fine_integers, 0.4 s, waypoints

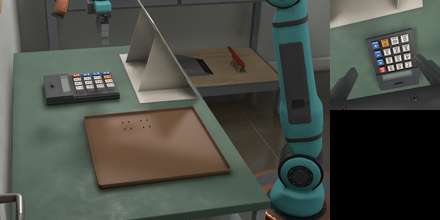R 660 -309 183, 0 0 -100, -4 100 0, 110. Base. Camera 821 1364 791, -19 -86 -46, -98 21 2
66006,-30855,18277,673,-31392,-66,11000,0,0,0

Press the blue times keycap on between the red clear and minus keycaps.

done
